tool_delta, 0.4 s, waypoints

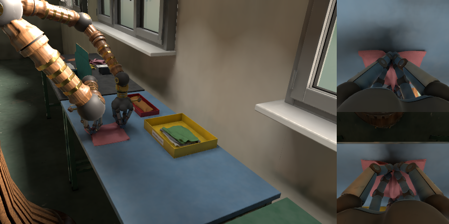R -392 763 1427, 0 100 0, 28 0 96, 6, tips 0 -11 179, 14 1 179, 2 14 178, -15 1 180. L -231 759 1515, 0 100 0, 96 0 -28, 3, tips 0 9 183, 10 -1 184, 3 -13 182, -10 0 184. Base. Camera 808, 2 40 92, 100 -6 0

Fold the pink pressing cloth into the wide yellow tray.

R501500469500500500494t500509495i486499492m499489493r515499492 L501500468500500500497t500483492i479501489m498519489r522500489 B500500500
